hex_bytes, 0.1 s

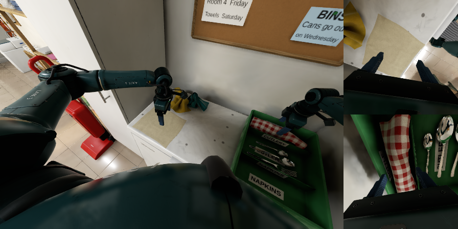R 547 485 345, 7 99 9, -55 12 -83, 78. L -32 448 384, 0 100 -1, -29 -1 -96, 90. Base. Camera 581, 0 75 66, 100 0 0

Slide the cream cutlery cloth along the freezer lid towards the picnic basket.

7FE8047EC7FA7F58024A48008008008008008002E6800800800
